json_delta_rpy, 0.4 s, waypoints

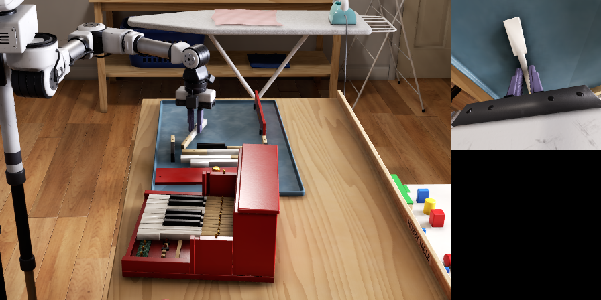R 667 171 25, -1 0 -100, 95 -30 -1, 14. Base. Camera 654 -1842 843, 5 91 -40, 100 -5 1

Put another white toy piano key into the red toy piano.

{"arm": {"position": {"x": -0.2, "y": 0.9, "z": -0.1}, "grip": 0.06}}
